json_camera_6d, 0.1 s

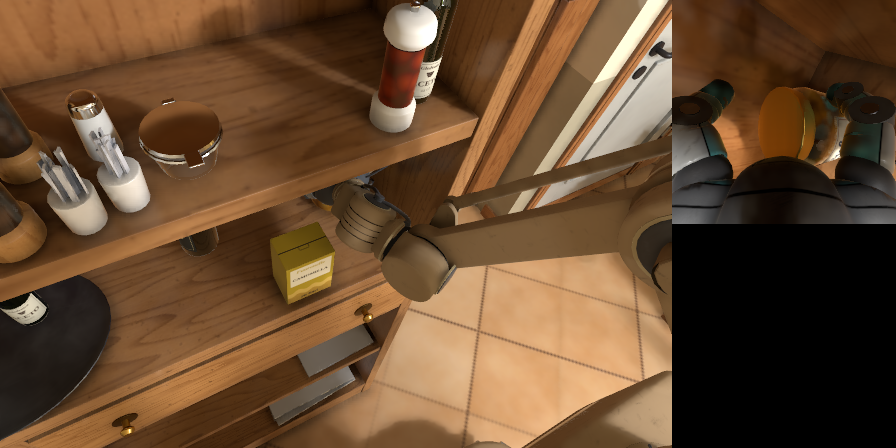R -5 -112 840, -23 -50 83, 2 85 52, 98, tips 0 -65 120, 50 29 120, -49 28 120. Camera 714, 7 -57 -82
{"arm": {"position": [-0.005, -0.112, 0.840], "rotation": [0.974, -0.138, 0.181, 0.024, 0.854, 0.520], "gripper": 0.098, "thumb": [0.000, -0.065, 0.120], "index": [0.050, 0.029, 0.120], "middle": [-0.049, 0.028, 0.120]}}

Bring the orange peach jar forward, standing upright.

{"arm": {"position": [-0.006, -0.114, 0.838], "rotation": [0.974, -0.138, 0.181, 0.024, 0.853, 0.521], "gripper": 0.083, "thumb": [0.000, -0.064, 0.120], "index": [0.037, 0.022, 0.119], "middle": [-0.036, 0.021, 0.119]}}
